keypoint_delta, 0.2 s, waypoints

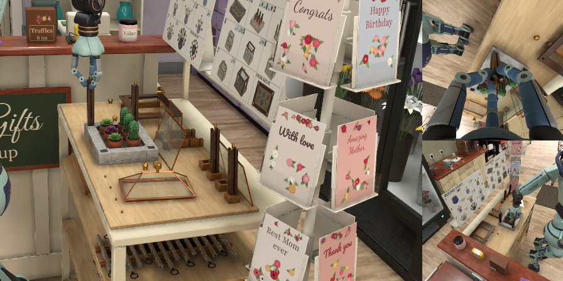R -336 577 1813, -1 100 0, 94 0 35, 14, tips 0 -9 146, 16 8 149, -16 8 149. Base. Camera 1617, 3 38 93, 100 -7 0

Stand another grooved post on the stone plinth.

R500503500513500505487500495t500503499i491497497m509497497 B500500500
